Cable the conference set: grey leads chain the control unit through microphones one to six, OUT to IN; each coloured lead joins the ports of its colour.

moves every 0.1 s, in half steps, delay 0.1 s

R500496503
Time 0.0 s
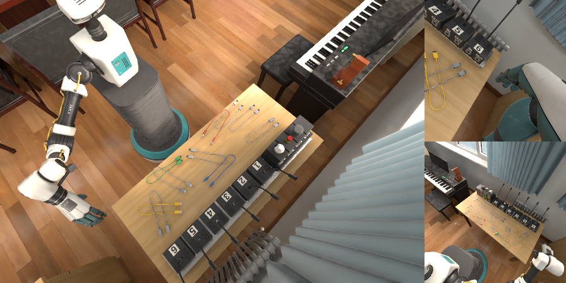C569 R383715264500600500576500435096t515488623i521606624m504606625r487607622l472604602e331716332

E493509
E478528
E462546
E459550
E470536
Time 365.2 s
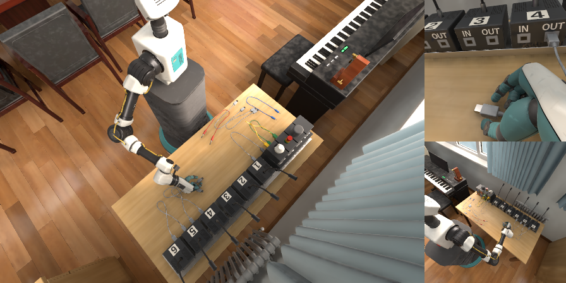C569 R482795304558570541557500418016t515525624i515569625m506543574r490540566l478540559e383743359

hold
hold
Rt499500500r499500500
Rt499505500i499496500
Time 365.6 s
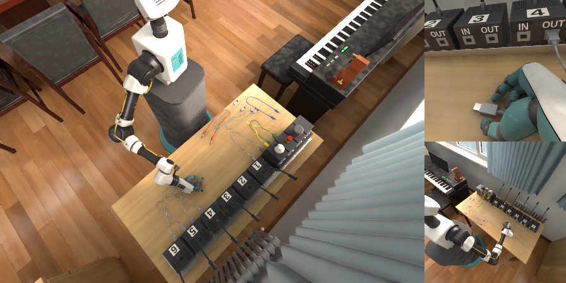C569 R482796304558570541557500418016t516525624i515569625m506543574r490540566l478540559e384743359

hold
Rt499505500i500496500
Rt499504500i500495500
Rt499504500
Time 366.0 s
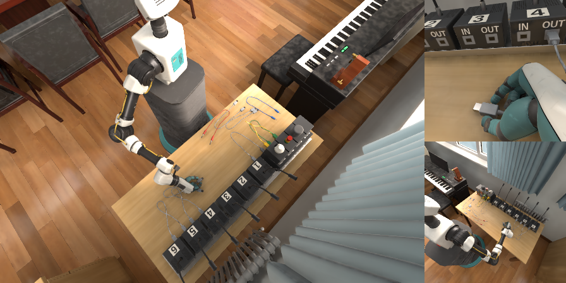C569 R482796304558570541557500418009t516530625i515564625m506543574r490540566l478540559e384743359

Rt499505500i501495500
Rt499505500i501495500
Rt499508498i501492498
Rt501519494i503482494m500500497r500500497l501500498
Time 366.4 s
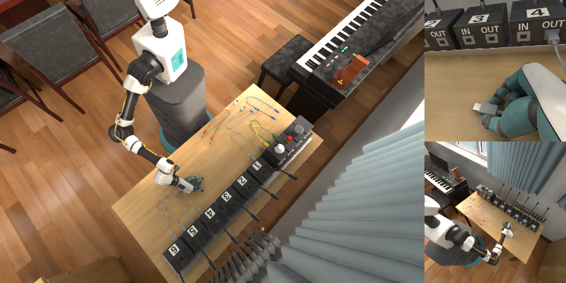C569 R482796304558570541557500418006t516532625i516561626m506543574r490540566l478540559e384743359

R501498501t502528489i505473489
R501492501i505473488m500500497r500500497l501500497
R501478501t502528489m500500497r500500497
R500464500499508501500t501522492i504479492m500500497l501500498
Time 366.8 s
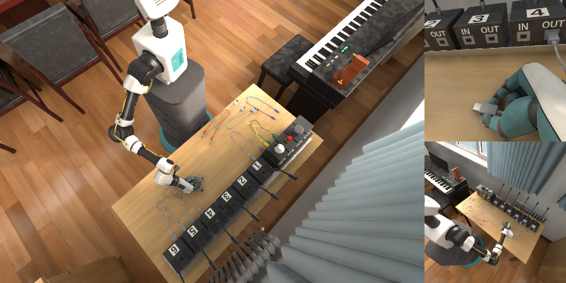C569 R482795304558570541557500418004t516533625i516560626m506544570r490540562l479540556e383743359

R499456496499522501500t500515495i502486495m500500497r500500497l500500498
R499456496500534500500t500514496i502487496m500500497l500500498
R502460496501542499500i501486495m500500497r500501497l500501498
R502470496501544499500t501517494i503483494m500500497r500501497l500501498
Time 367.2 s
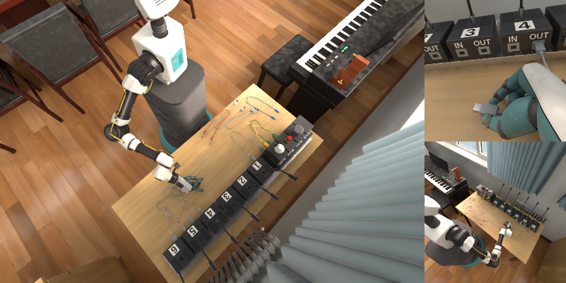C569 R482787302564571529541500409005t515533625i516560626m507544567r490540559l478540553e378741361

R503480494500546500500t502521493i504480493m500500497l500501498
R503484492500552500500t502523491i504478491r500501498
R503484489499558499500t502525490i503475489m500501498l500501499
R502484487499562499500t503528489i503473488r500501499
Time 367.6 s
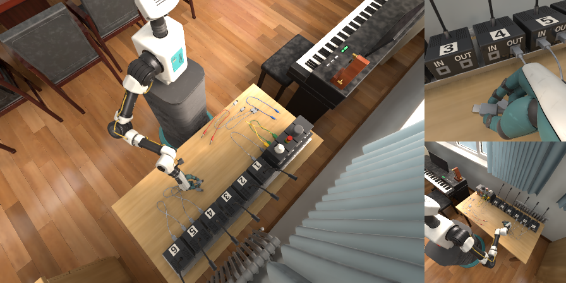C569 R482784299570571507510500400004t514534624i517560626m507544563r490541557l478541551e381750369

R503486486499564499500r500502499
R506486483500564500500
R508490482500564500500
R508492476500562500500
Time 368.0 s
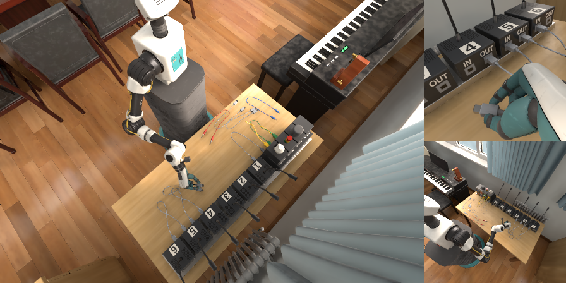C569 R483782295567570478469500405004t514533625i515560626m507545563r490543556l478542551e396763379

R509498469500562500500
R515504455500560500500
R523512445501556501500
R534518443500538503500t504524491i505476490
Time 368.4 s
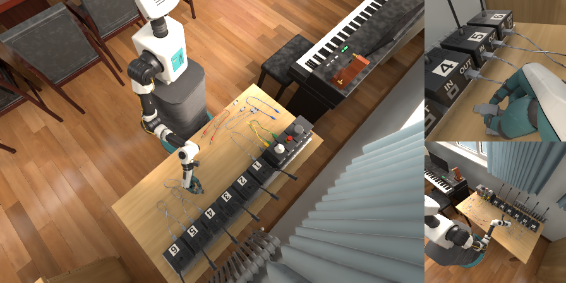C569 R485783286554570454435501424004t514533625i515560626m507545563r490543556l478542551e419768382

R542518449499520501500t504526490i505474489
R536512463t504524491i505476490
R525502477t504527490i505474489
R512498489t504525491i505476490
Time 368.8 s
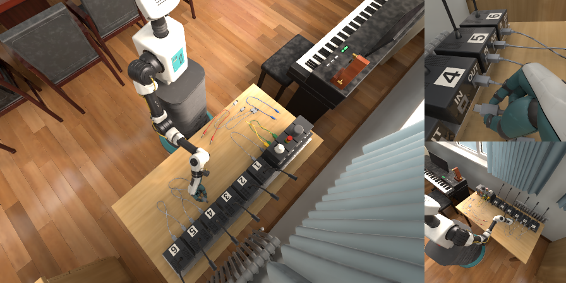C569 R491786278549571449428500430004t514533625i515560626m507545563r490543556l478542551e432766378

Rt502517495i503483494
Rt502514496i502486496
hold
hold
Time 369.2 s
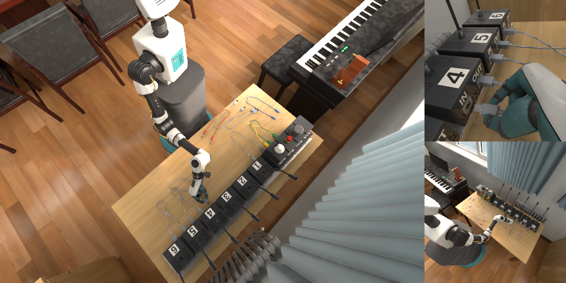C569 R492786277549571449428500430005t514533625i515561626m507545563r490543556l478542551e433766378

Rt502515496i503485495
hold
hold
hold
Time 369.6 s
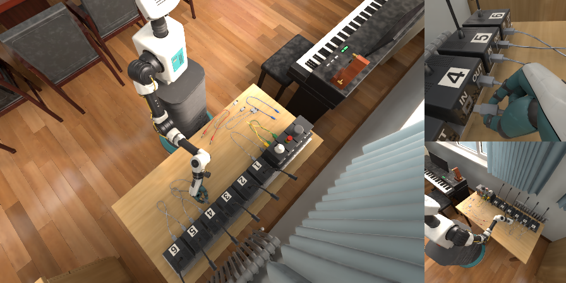C569 R492786277550571449429500430005t514533625i516560626m507545563r490543556l478542551e433766378

hold
hold
hold
hold
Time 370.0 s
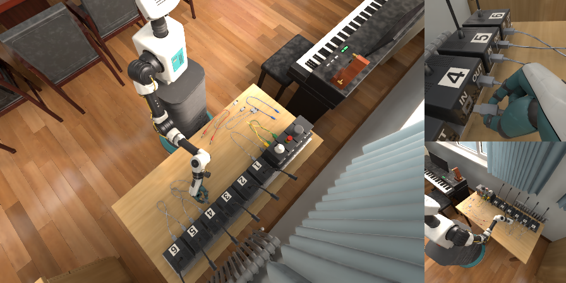C569 R492786277550571449429500430005t514533625i517560626m507545563r490543556l478542551e433766378

hold
hold
hold
R500496503500504500500
R501496501500508503500
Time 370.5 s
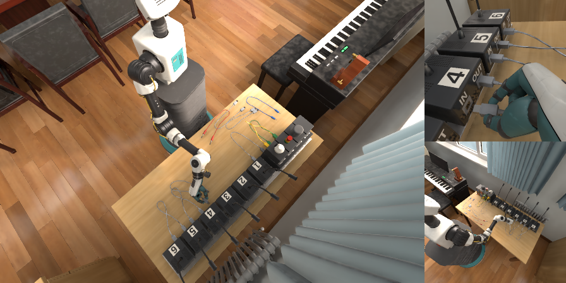C569 R492786277549571449428500430005t514533625i517560626m507545563r490543556l478542551e433766378

R504494502498514504500
R504494502497516506500
R504494502497516506500
R503496503498512504500
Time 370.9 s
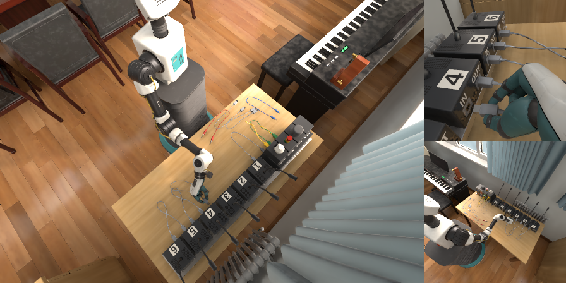C569 R492786277543571445423497437005t514533625i517560626m507545563r490543556l478542551e438765378

R501494501499506501500
hold
hold
R500496503
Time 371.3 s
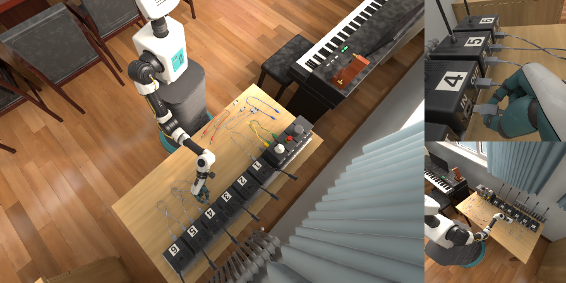C569 R493786276540571443420496440005t514533625i517560626m507545563r490543556l478542551e440764378

hold
R500496503501500499500
R500496500503500497500
R500496500506500494500
R501496499507500490500
R503494497509500489500
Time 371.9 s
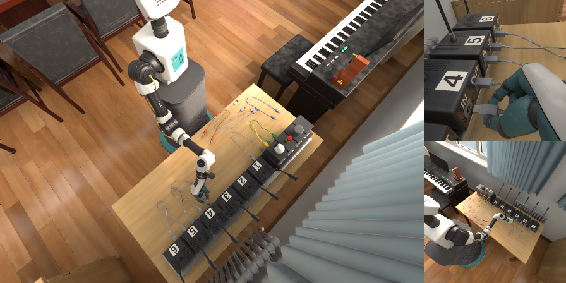C569 R493786276542572444420499440005t514533625i517560626m507545563r490543556l478542551e440764377

R504494496509500492500
R504496496506500494500
R504498496
R504498496
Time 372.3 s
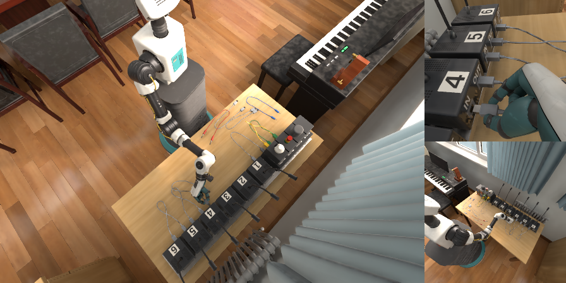C569 R494786275545572448420507440005t514533625i517560626m507545563r490543556l478542551e440763375

R507496496
R506494497
hold
Rt503518494i502482493
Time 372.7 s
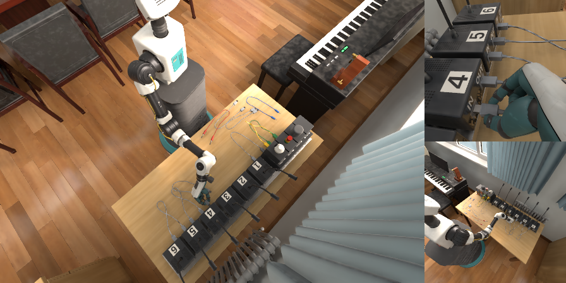C569 R494786274545572448420507440005t513533625i516561626m507545563r490543556l478542551e441762375

Rt504520493i503479492
Rt504523492i503477491
R501496501500502500500t505527489i504473488
R503496500501506499500t505530488i505470487
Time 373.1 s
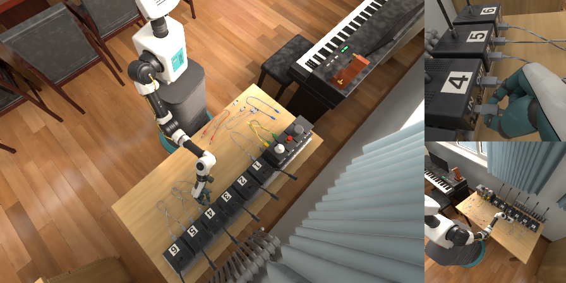C569 R495786274545572448420507440004t513534625i515560626m507545563r490543556l478542551e441762374

R504496502504508496500t505527489i505473488
R506496500504510496500t506529488i506470487
R509496497503510494500i505470486
R511496495503512494500
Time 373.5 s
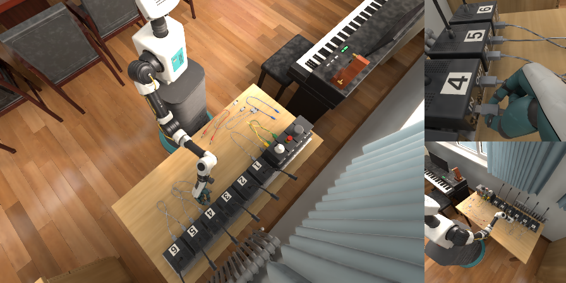C569 R495786274544573447417510444004t512534625i515560626m507545563r490543556l478542551e444761374

R512496492504514493500
R513496490504514493500
R513496490504514493500
R516496490504514493500
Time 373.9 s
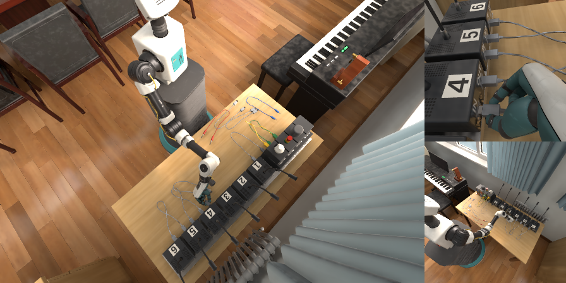C569 R496786273542573445413514452003t510535624i515561626m507545563r490543556l478542551e448759372

R517496489504514493500t511528488
R516498490503510494500
R516496490500508494500
Rt510527489
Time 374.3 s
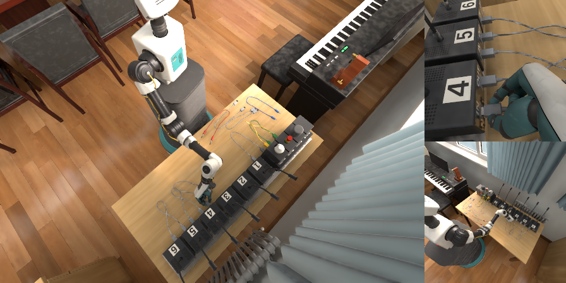C569 R497786272540573444410518460002t508537623i515562626m507545563r490543556l478542551e451757371

R514498492500502497500
hold
hold
R513498493
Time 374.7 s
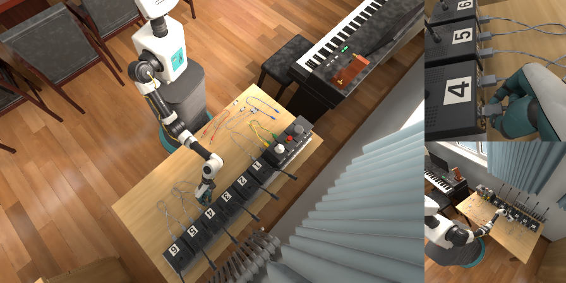C569 R497786272539573444409519462001t506537623i515562627m507545563r490543556l478542551e452756370

R510498496t506513496i502483495
R506498497t501500500i500499500
R501498499500500500500t500498500i500502500
R499498501t501495500i500503499
R496496504t504490501i500507499m500500502r500499502l500499501
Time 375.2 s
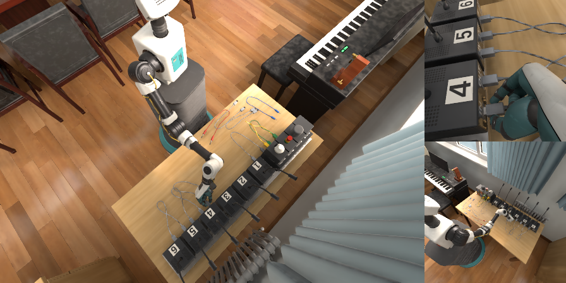C569 R497786272539573444410519462005t505535623i515565627m507545563r490543556l478542551e452756370

Rt507490501i500506498m500497504r500497503l501498505
R494494506499498501500t507494501i500502499m500499507r500498506l500499503
R494496506496492504500t505498501i500499500m500500506r500499504l501498503
R491500508493484507500m500501506l501498503
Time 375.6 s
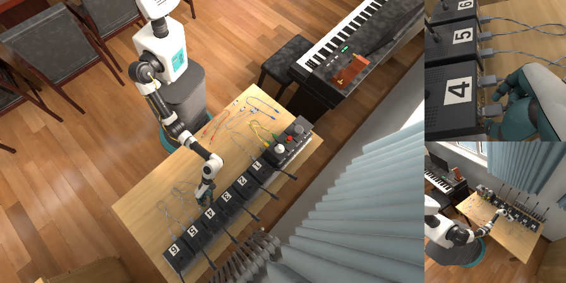C569 R497786272539573444410518460016t513526624i515570625m507543569r490540561l478540555e450757371

R490502512493476510500t502500500i500498500m500500502r500500502
R488500514490472510500m500500502r500500502
R486500514488470511500t501500500m500500502r500500502l500500502
R486500514487470510500r500500502
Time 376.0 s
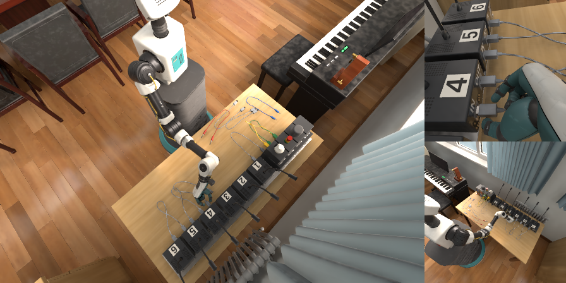C569 R495786274544572447417510445015t515526624i515568625m507543573r490540564l479538558e443762374

R487502512487472510500r500500502
R490500512488476508500r500500502l500501501
R493500510491482505500
R496496507494490503500
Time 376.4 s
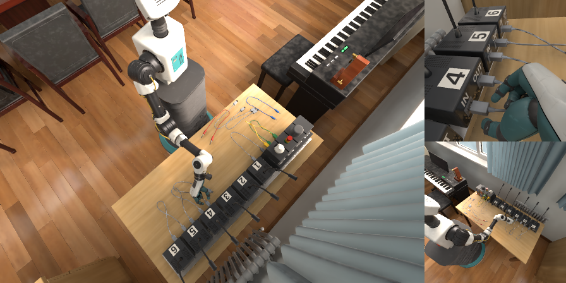C569 R493787276548571449427501432015t515526624i515568625m507543574r490540566l478539560e435765377

hold
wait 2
Rt500505500i500495500
hold
Rt500505500i500495500
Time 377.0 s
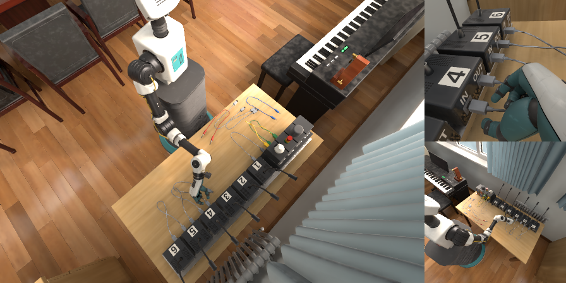C569 R492787276549571449428500431011t515528624i515565626m507543574r490540566l478539560e434765377

Rt500504500i500495500
Rt500504500i500495500
Rt500504500i501495500
Rt500504500i501494500
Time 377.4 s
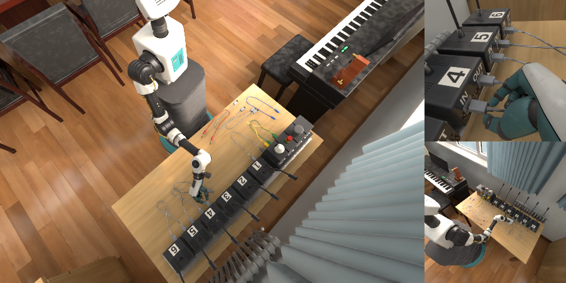C569 R492787276549571449428500431003t515534624i516559626m507543574r490540566l478539560e434765377

Rt500504500i501494500
R500496503500498500500t500504500i501493499
Ri501493499
Rt500506498i501492497r500500499
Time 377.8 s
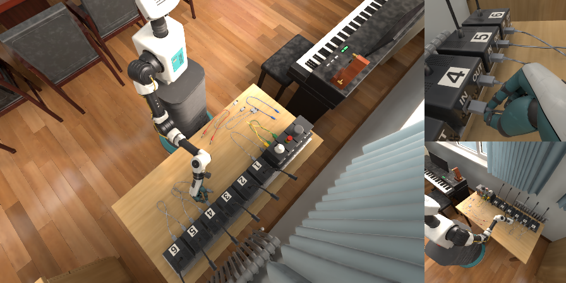C569 R492787276549571449428500430000t515537625i516555626m507543574r490540566l478539560e433765377

Rt501511496i502487495m500500497r500500497l501500497
Rt501517494i503482493
Rt501512497i502487496m500500497r500500497
R501496501500502500500t501510497i502489496m500500497r500500497l501500497
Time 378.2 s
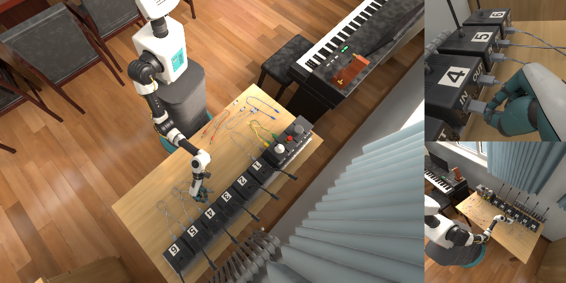C569 R492787276549571450429500430000t515537624i516554626m507543571r490540563l479539557e433765377

R504498499500504500500t501512496i502487495m500500497r500500497
R510498496500508500500t501514496i502486495m500500497r500500497l500500498
R514496492500514500500t502515495i503484494m500500497r500500497l500500498
R522494488500520500500t502516494i503482493m500500497l500500498
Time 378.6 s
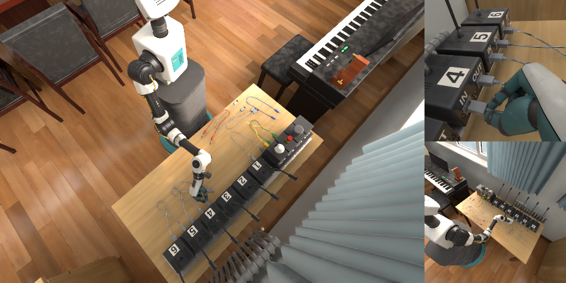C569 R492787276547571448426500433000t514538625i516554626m507544567r491540560l479539554e436765377

R524494485500522500500m500500497r500501498l500501498
R527494485499522499500
R527494485499516499500m500501498r499501499l500501499
R523496486499510499500
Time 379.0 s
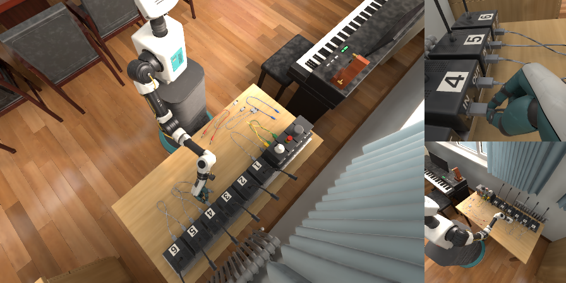C569 R494787275539572442417500444000t511540624i516555626m507544564r491541557l479540552e445762376

R523496484m500501499r499501499l500501499
hold
hold
R512498489499498499500r500501499l500501500
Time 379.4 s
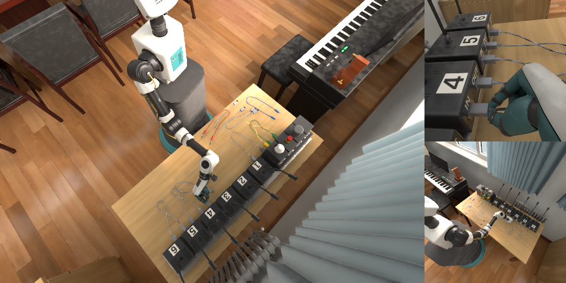C569 R494786275536572441415500448000t511540623i516556627m507545563r490542556l478541551e446761376

R503498494t505506498i502488496m500500502r500500501l500500501
R500498497500498500500t504494500i500502498m500500504r500499504l501499503
R497494500t504486501i499512499m499500508r500498508l501498505
R493482507500500500500t504485501i499514499m499499509r500499505
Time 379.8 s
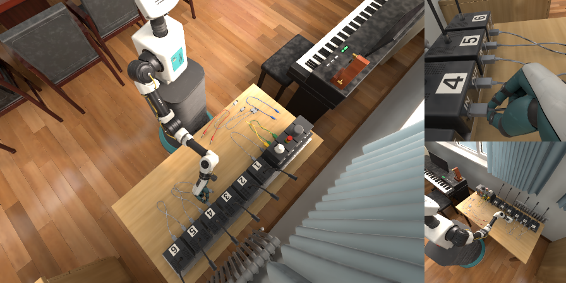C569 R494787275536572441415500447000t512538623i516557626m507545566r490541559l478541553e445762376

R483464517t504485502i499514500
R465442539500496500500t502493501i500505500m500499503r500500502l500500502
R450428555500486500500t500499500i500501500
R456446553499464499500t499502500i500498500r500500502l500500502
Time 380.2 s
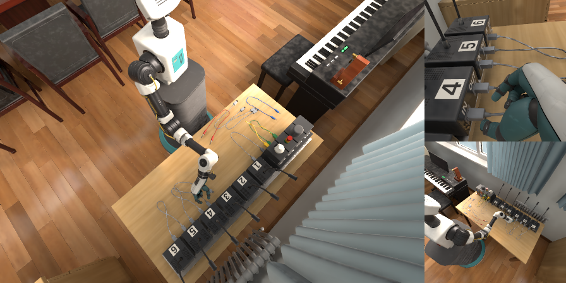C569 R490780279537572442416500446020t516522625i515570625m506544574r490540564l478540557e438765379

R474476536499446499500r500500502
R488500522499434499500l500500501
R495502518499430499500
R497508520499430499500
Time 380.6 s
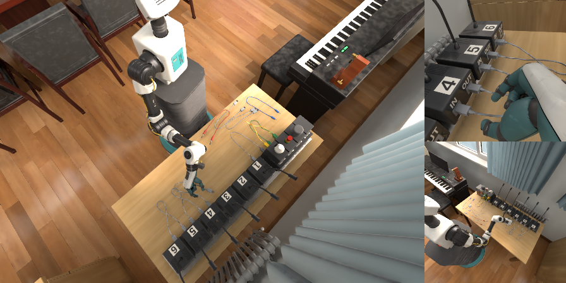C569 R485776286556572458439500420017t515524625i515569625m506543574r490540566l478540559e415767378

R498514521499434499500l501499501
R498522518500442500500
R498528513500454500500
R498530507500470500500
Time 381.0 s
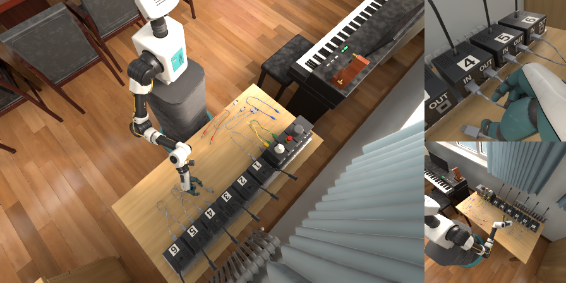C569 R485779291568571484477500403017t515524625i515569625m506543574r490540566l479539560e396760373

R498528504500484497500
hold
R501504501
hold
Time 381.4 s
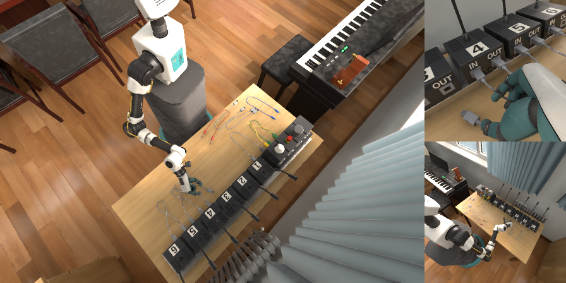C569 R485784292570571491487500401017t515524625i515569625m506543574r490540566l479539560e393759373

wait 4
R501498501
hold
hold
hold
R510502502499506501500
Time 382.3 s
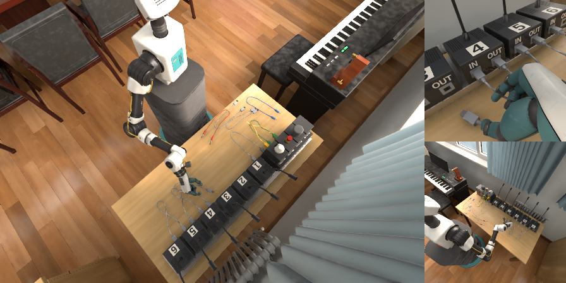C569 R485784291570571491487500401017t515524625i515569625m506543574r490540566l479539560e394759373

R523506501499514501500
R538514502499522501500
R549518503500528500500
R549528505500528500500
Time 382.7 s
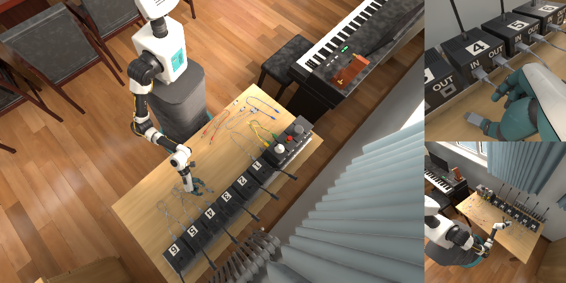C569 R491787291568571482475500403017t515524625i515569625m506543574r490540566l479539560e407766379

R541532505500524500500
R523536503499516501500
R510532502
R503524500500502500500
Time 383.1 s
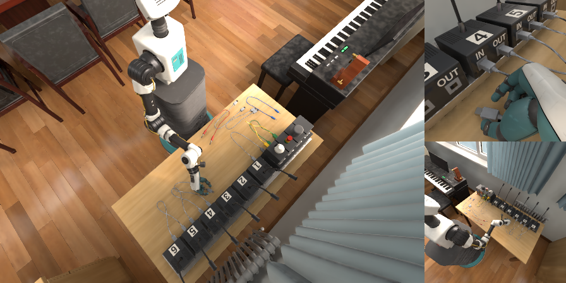C569 R497794291565571474464499407017t515524625i515569625m506543574r490540566l479539560e419769384

R500514500
hold
R500500503
R500500503
hold
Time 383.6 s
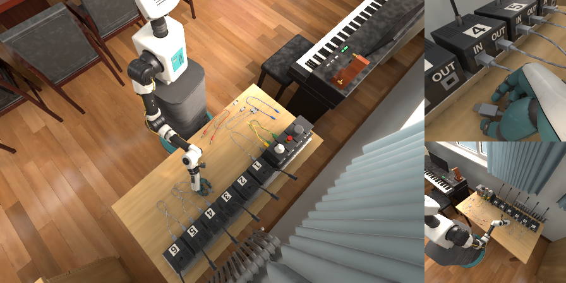C569 R497796291566571474464500407016t516525625i515569625m506543574r490540566l479539560e419769385

hold
Rt499506500i500496500
hold
Rt499506499i500496500
Rt499506499i500496500
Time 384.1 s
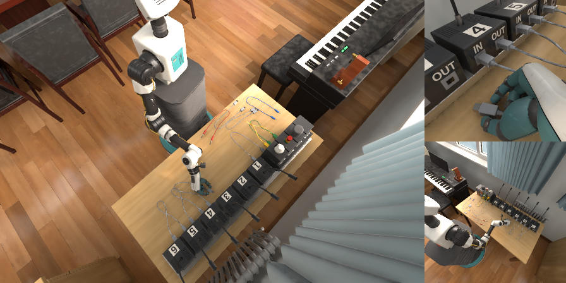C569 R497796291566571474464500407010t517530625i516566625m506543574r490540566l479539560e419769385

Ri500495500
Ri500495500
Rt499499500i500498500
Rt500509498i501489497m500500499r500500498l500500499
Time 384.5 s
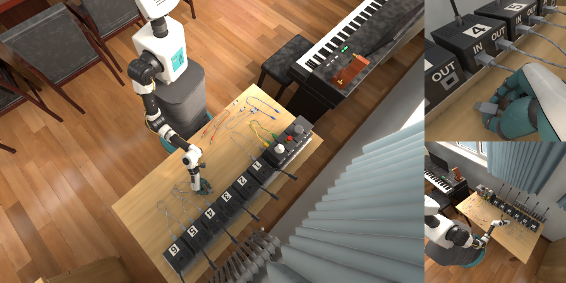C569 R497796291565571474464500407006t516532624i516563626m506543574r490540566l479539560e419769385

Rt501519494i503480493m500500497r500500497l500500497
Rt502526490i505474489r500500497l501500497
R500492503i504475489m500500497r500500497l501501497
R500480503m500500497r500500497l501501497
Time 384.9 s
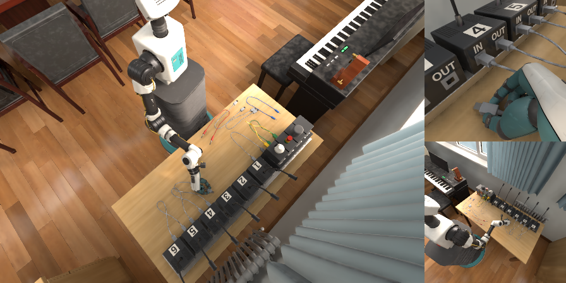C569 R497796291565571474464500407003t516534624i515561625m506543571r490540563l479539556e419769385

R501462504500506500500t501522492i504478491m500500497r500500497
R503446509500516500500t501514496i499485495m500500497r500500497l500500498
R504446516500526500500t502511497i499488496m500500497r500501497l500500498
R504460518500534500500m500500497l500500498
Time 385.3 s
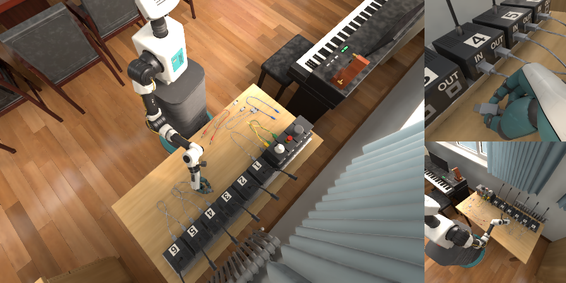C569 R497788292563571469456500410004t514533624i516561626m506544567r490540559l479540553e422770386

R502476520500536500500t502514496i502486496m500500497r500501498l500501498
R502482520499538501500r500501498
R504486518499538501500t502512496i502487496m500501498l500501499
R507488516500538500500r500501499l500501499
